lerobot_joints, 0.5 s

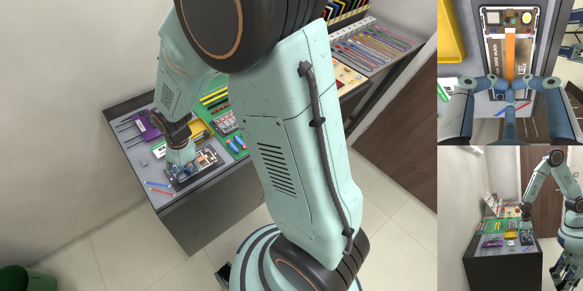R joints -10 21 126 -2 28 -138, 370 65 25, -1 0 -100, -86 50 1, 5, tips 0 -12 131, 10 6 132, -7 4 132. Torso joints 304. Camera 29 169 643, 47 -33 -82, -57 -82 0
{"j1.pos": -9.7, "j2.pos": 21.0, "j3.pos": 126.2, "j4.pos": -2.0, "j5.pos": 27.6, "j6.pos": -138.3, "grip.pos": 4, "thumb_x.pos": 0.0, "thumb_y.pos": -11.9, "thumb_z.pos": 131.4, "index_x.pos": 10.0, "index_y.pos": 5.7, "index_z.pos": 131.6, "middle_x.pos": -7.3, "middle_y.pos": 4.2, "middle_z.pos": 132.2, "t1.pos": 303.9}

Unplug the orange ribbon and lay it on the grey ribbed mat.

{"j1.pos": -9.7, "j2.pos": 19.1, "j3.pos": 126.1, "j4.pos": -2.0, "j5.pos": 29.7, "j6.pos": -138.4, "grip.pos": 0, "thumb_x.pos": 0.0, "thumb_y.pos": -7.1, "thumb_z.pos": 128.4, "index_x.pos": 1.9, "index_y.pos": 0.8, "index_z.pos": 125.6, "middle_x.pos": 1.7, "middle_y.pos": -0.8, "middle_z.pos": 125.2, "t1.pos": 303.9}
